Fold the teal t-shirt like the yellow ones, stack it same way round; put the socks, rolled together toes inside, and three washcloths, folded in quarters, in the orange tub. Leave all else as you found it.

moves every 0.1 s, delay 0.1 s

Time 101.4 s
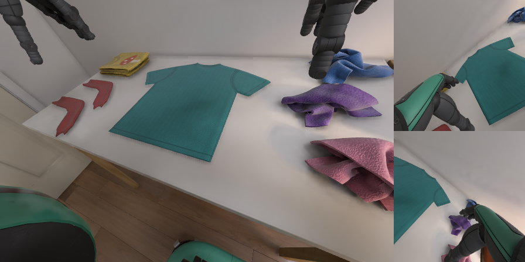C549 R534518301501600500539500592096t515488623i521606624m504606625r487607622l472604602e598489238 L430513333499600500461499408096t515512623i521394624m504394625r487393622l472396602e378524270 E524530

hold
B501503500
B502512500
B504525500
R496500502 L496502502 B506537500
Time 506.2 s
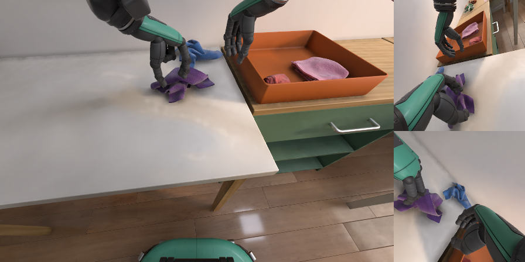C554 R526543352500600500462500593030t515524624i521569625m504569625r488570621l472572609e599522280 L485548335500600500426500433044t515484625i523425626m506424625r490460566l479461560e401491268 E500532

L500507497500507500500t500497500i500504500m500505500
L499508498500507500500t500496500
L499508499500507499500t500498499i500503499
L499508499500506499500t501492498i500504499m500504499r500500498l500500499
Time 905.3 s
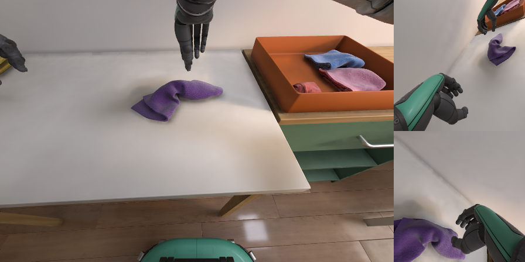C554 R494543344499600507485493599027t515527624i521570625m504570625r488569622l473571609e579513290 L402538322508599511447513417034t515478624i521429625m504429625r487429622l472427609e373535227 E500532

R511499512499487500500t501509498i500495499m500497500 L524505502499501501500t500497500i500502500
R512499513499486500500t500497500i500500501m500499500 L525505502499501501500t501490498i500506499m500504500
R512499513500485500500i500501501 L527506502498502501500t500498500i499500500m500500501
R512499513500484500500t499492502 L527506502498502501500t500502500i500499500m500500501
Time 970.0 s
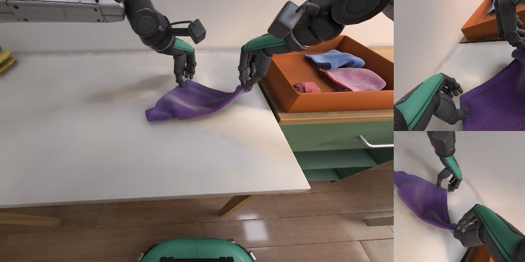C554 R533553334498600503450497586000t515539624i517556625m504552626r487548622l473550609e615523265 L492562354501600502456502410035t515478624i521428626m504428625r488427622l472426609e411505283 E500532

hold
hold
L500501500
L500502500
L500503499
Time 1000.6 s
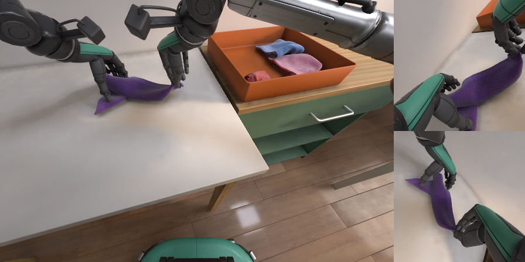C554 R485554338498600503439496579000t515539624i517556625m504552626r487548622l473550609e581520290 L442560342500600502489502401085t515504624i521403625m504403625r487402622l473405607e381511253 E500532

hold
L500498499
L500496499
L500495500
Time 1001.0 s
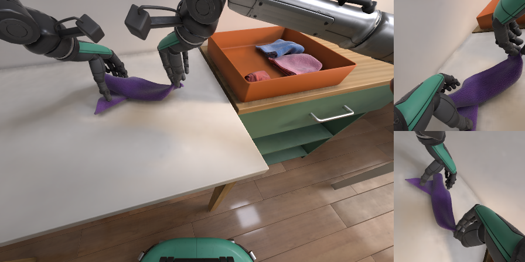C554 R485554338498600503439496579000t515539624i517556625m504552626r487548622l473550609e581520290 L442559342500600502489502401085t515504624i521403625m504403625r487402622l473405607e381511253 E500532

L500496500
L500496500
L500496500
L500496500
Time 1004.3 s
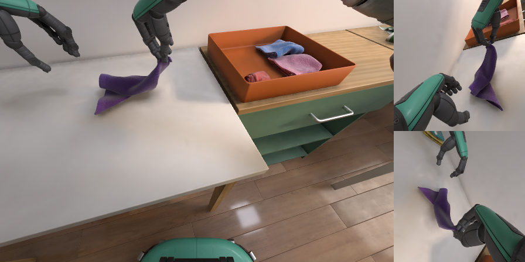C554 R479539340504599515418494557000t515539624i516556625m504552626r487548622l473550609e574513291 L422536335504600506449507414053t515487624i521419626m504419625r487418622l473418609e374516238 E500532

R496477500509488497500 L489495490503504498500t500504500i500499500m500500501
R497477500509488497500 L488496490503504498500t500503500i500499500
R497477500510488496500 L488496490503504497500m500499500
R497477500510487496500 L489496490503504497500
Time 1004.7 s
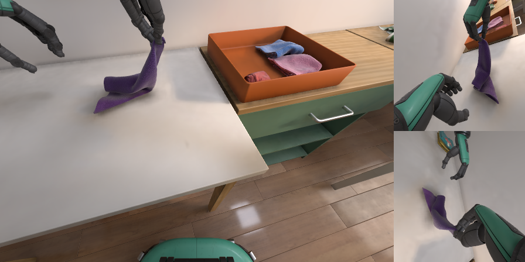C554 R477528341505595530408493537000t515539624i516556625m504552626r487548622l473550609e572510291 L417535330508599511444514418048t515484624i521422625m504421626r487420622l473418609e373521232 E500532

R497478500510487497500e498490498 L490496490504504497500
R498478500510487497500 L491496490504504498500
R499477499511487497500 L492496491503504498500
R499476498510487497500 L493497492503504497500
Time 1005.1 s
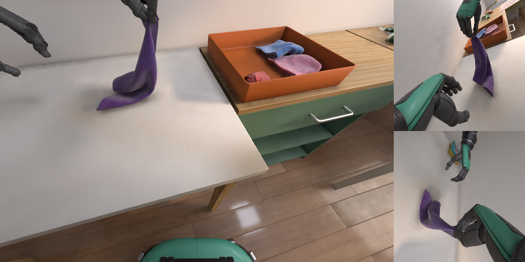C554 R476519341503590543402494521000t516540624i516556625m504552626r487548622l473550609e571506290 L413534327513598516441520422050t515486624i521421625m504420625r487420622l473418609e372525227 E500532

R500476499510488497500 L494498492504504497500
R500475499510490498500 L496498492504504497500
R500475499510492499500 L497498493504503496500
R501475498510493500500 L497498493505502495500
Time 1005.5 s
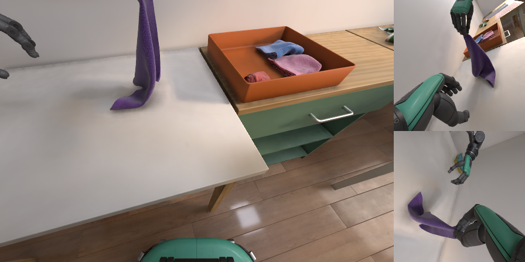C554 R475507342497581559400497500000t516540624i516556625m504552626r487548622l473550609e571504289 L410532323518596520437527428050t515486624i521421625m504420625r487420622l473418609e372528223 E500532

R501476498510494500500 L497499493505502495500
R501476499509494500500 L497499494505502495500
R501477499508494500500e502493497 L498498495505502495500e500504490
R501478499508494501500e502492497 L499499495504502496500
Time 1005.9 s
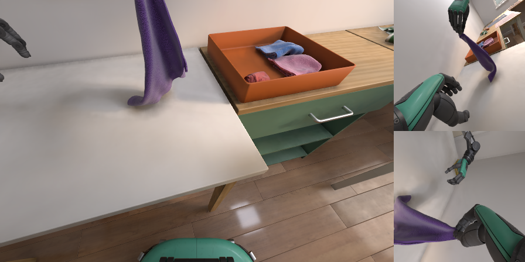C554 R475497342491572569401498490000t516540624i516557625m504552626r487548622l473550609e571502289 L409532321526593527437537432050t515486624i521421625m504420625r487420622l473418609e372533219 E500532

R501479499508495501500 L499500495504502496500
R500480498507495501500 L499498495504502496500
R500483499507496500500 L499500496503502497500
R500483500506496500500 L500500497503502497500
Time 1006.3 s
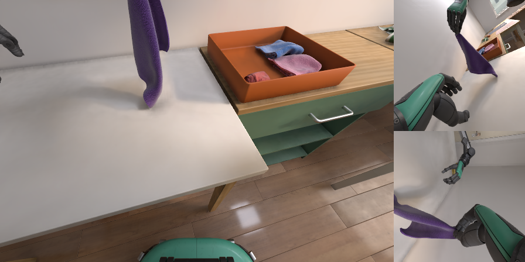C554 R475488341486564575402498483000t516540624i516557625m504552626r487548622l473550609e572499287 L409531319532589531437545436050t515486624i521421625m504420625r487420622l473418609e372534215 E500532

R501485500505496500500 L500500497503501497500
R501492499
hold
hold
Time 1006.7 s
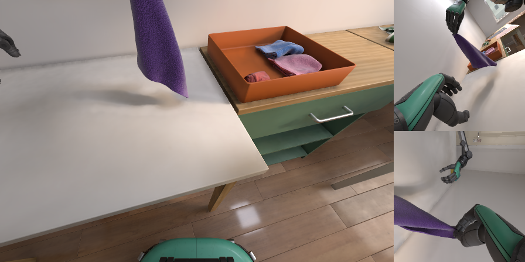C554 R475481342481558579403500477000t516540624i516557625m504552626r487548622l473550609e572498287 L409531318536587534438550440050t515486624i521421625m504420625r487420622l473418609e373536213 E500532

hold
R500499500
hold
hold
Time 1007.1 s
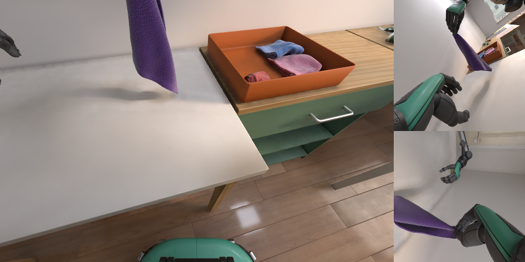C554 R476481342481558579403500477000t516540624i516557625m504552626r487548622l473550609e572498287 L409531318536587534438550440050t515486624i521421625m504420625r487420622l473418609e373536213 E500532

hold
hold
hold
hold
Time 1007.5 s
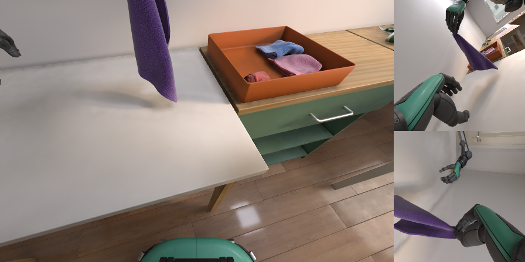C554 R475481342481558579403500477000t516540624i516557625m504552626r487548622l473550609e571498287 L409531318536587534438550440050t515486624i521421625m504420625r487420622l473418609e373536213 E500532

hold
hold
hold
hold
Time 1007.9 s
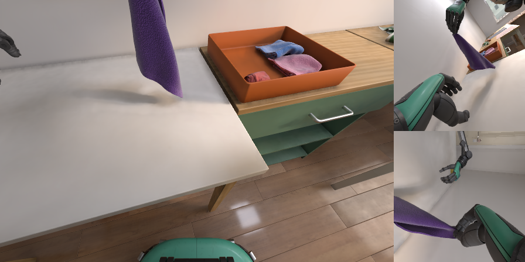C554 R475481342481558579403500477000t516540624i516557625m504552626r487548622l473550609e571498287 L409531318536587534438550440050t515486624i521421625m504420625r487420622l473418609e373536213 E500532

hold
hold
hold
hold
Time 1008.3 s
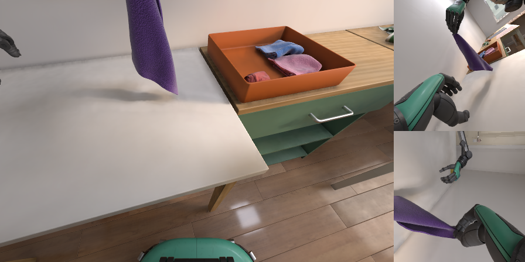C554 R475481342481558579403500477000t516540624i516557625m504552626r487548622l473550609e571498287 L409531318536587534438550440050t515486624i521421625m504420625r487420622l473418609e373536213 E500532

hold
hold
hold
hold
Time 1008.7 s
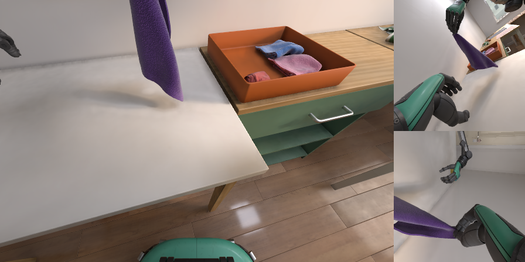C554 R475481342481558579403500477000t516540624i516557625m504552626r487548622l473550609e571498287 L409531318536587534438550440050t515486624i521421625m504420625r487420622l473418609e373536213 E500532

hold
hold
hold
hold
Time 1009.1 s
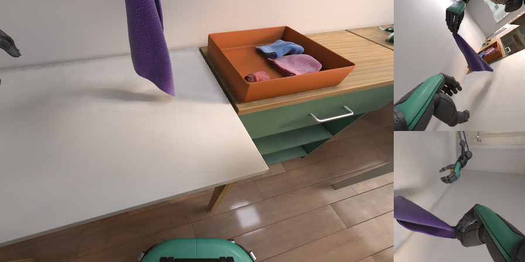C554 R475481342481558579403500477000t516540624i516557625m504552626r487548622l473550609e571498287 L409531318536587534438550440050t515486624i521421625m504420625r487420622l473418609e373536213 E500532

hold
hold
hold
hold
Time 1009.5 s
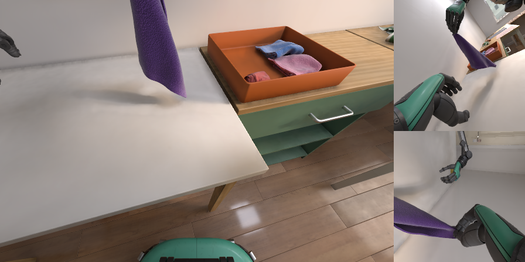C554 R475481342481558579403500477000t516540624i516557625m504552626r487548622l473550609e571498287 L409531318536587534438550440050t515486624i521421625m504420625r487420622l473418609e373536213 E500532

hold
hold
hold
hold
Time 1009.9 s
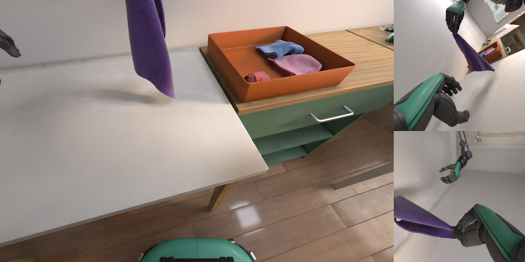C554 R475481342481558579403500477000t516540624i516557625m504552626r487548622l473550609e571498287 L409531318536587534438550440050t515486624i521421625m504420625r487420622l473418609e373536213 E500532

hold
hold
hold
hold
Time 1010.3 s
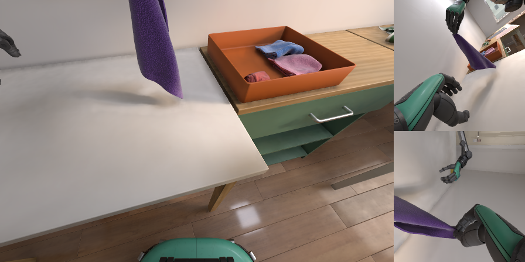C554 R475481342481558579403500477000t516540624i516557625m504552626r487548622l473550609e571498287 L409531318536587534438550440050t515486624i521421625m504420625r487420622l473418609e373536213 E500532

hold
hold
hold
hold
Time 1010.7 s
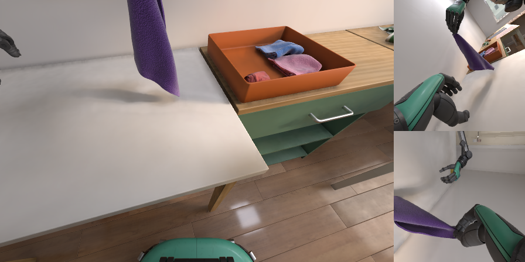C554 R475481342481558579403500477000t516540624i516557625m504552626r487548622l473550609e571498287 L409531318536587534438550440050t515486624i521421625m504420625r487420622l473418609e373536213 E500532

hold
hold
hold
hold
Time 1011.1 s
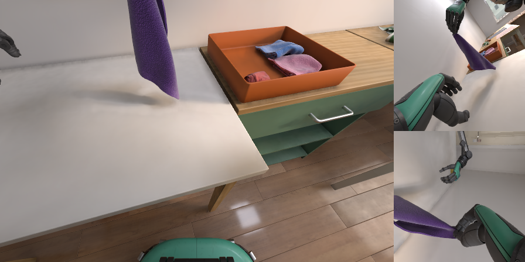C554 R475481342481558579403500477000t516540624i516557625m504552626r487548622l473550609e571498287 L409531318536587534438550440050t515486624i521421625m504420625r487420622l473418609e373536213 E500532

hold
hold
hold
hold
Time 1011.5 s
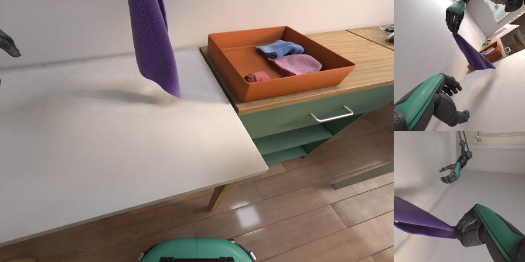C554 R475481342481558579403500477000t516540624i516557625m504552626r487548622l473550609e571498287 L409531318536587534438550440050t515486624i521421625m504420625r487420622l473418609e373536213 E500532

hold
hold
hold
hold
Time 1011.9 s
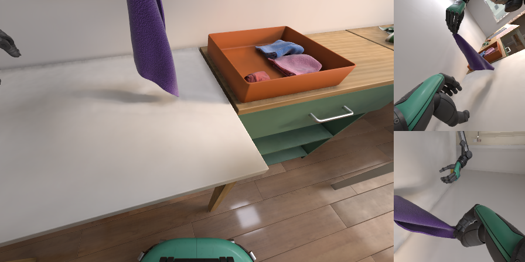C554 R475481342481558579403500477000t516540624i516557625m504552626r487548622l473550609e571498287 L409531318536587534438550440050t515486624i521421625m504420625r487420622l473418609e373536213 E500532

hold
hold
hold
hold
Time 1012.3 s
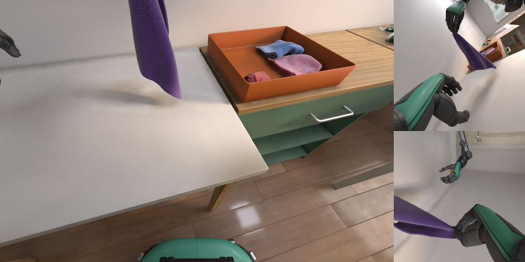C554 R475481342481558579403500477000t516540624i516557625m504552626r487548622l473550609e571498287 L409531318536587534438550440050t515486624i521421625m504420625r487420622l473418609e373536213 E500532

hold
hold
hold
hold
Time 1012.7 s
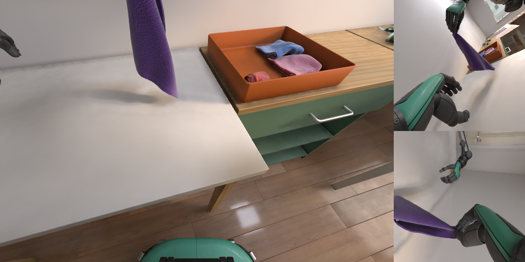C554 R475481342481558579403500477000t516540624i516557625m504552626r487548622l473550609e571498287 L409531318536587534438550440050t515486624i521421625m504420625r487420622l473418609e373536213 E500532

hold
hold
hold
hold
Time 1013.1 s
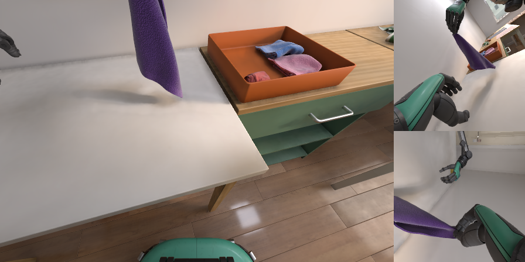C554 R475481342481558579403500477000t516540624i516557625m504552626r487548622l473550609e571498287 L409531318536587534438550440050t515486624i521421625m504420625r487420622l473418609e373536213 E500532

hold
hold
hold
hold
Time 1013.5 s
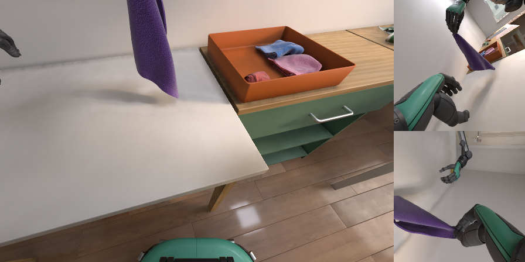C554 R475481342481558579403500477000t516540624i516557625m504552626r487548622l473550609e571498287 L409531318536587534438550440050t515486624i521421625m504420625r487420622l473418609e373536213 E500532

hold
hold
hold
hold
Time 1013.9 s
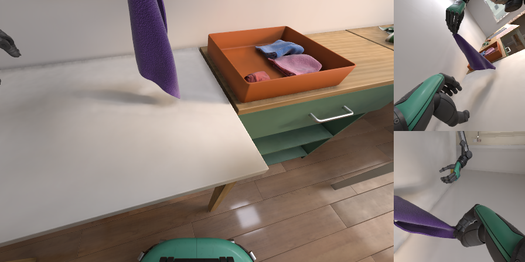C554 R475481342481558579403500477000t516540624i516557625m504552626r487548622l473550609e571498287 L409531318536587534438550440050t515486624i521421625m504420625r487420622l473418609e373536213 E500532

hold
hold
hold
hold
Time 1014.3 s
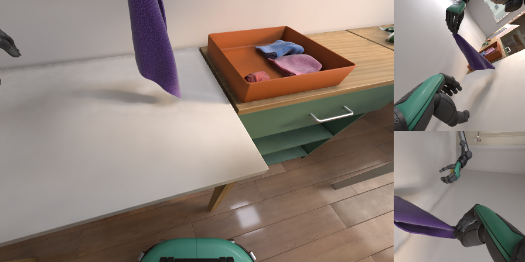C554 R475481342481558579403500477000t516540624i516557625m504552626r487548622l473550609e571498287 L409531318536587534438550440050t515486624i521421625m504420625r487420622l473418609e373536213 E500532

hold
hold
hold
hold
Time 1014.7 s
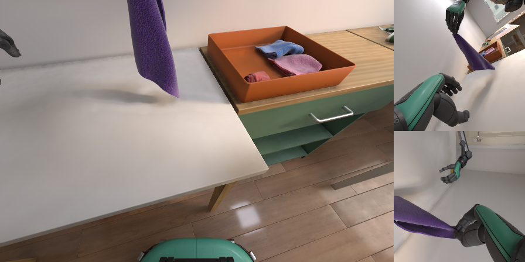C554 R475481342481558579403500477000t516540624i516557625m504552626r487548622l473550609e571498287 L409531318536587534438550440050t515486624i521421625m504420625r487420622l473418609e373536213 E500532

hold
hold
hold
hold
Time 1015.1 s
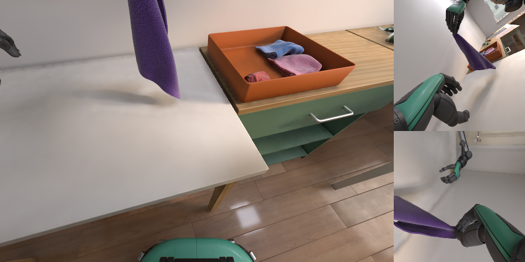C554 R475481342481558579403500477000t516540624i516557625m504552626r487548622l473550609e571498287 L409531318536587534438550440050t515486624i521421625m504420625r487420622l473418609e373536213 E500532

hold
hold
hold
hold
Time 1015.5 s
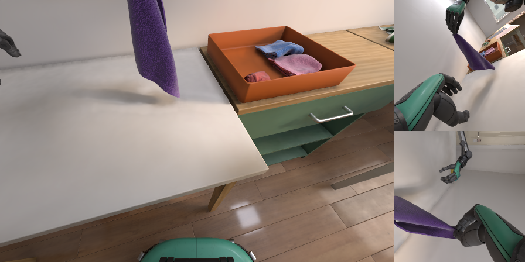C554 R475481342481558579403500477000t516540624i516557625m504552626r487548622l473550609e571498287 L409531318536587534438550440050t515486624i521421625m504420625r487420622l473418609e373536213 E500532

hold
hold
hold
hold
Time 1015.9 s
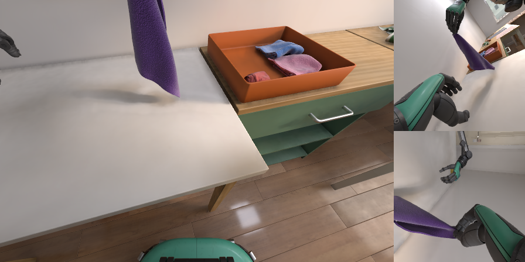C554 R475481342481558579403500477000t516540624i516557625m504552626r487548622l473550609e571498287 L409531318536587534438550440050t515486624i521421625m504420625r487420622l473418609e373536213 E500532

hold
hold
hold
hold
